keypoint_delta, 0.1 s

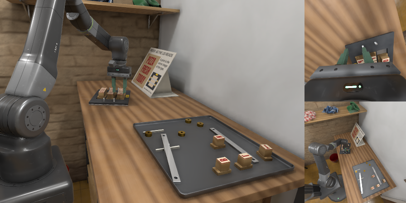R -153 282 1038, -1 100 0, -99 -1 16, 43. Base. Camera 365, 1 31 95, 100 -5 0

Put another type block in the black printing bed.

R542500464501499492504500506
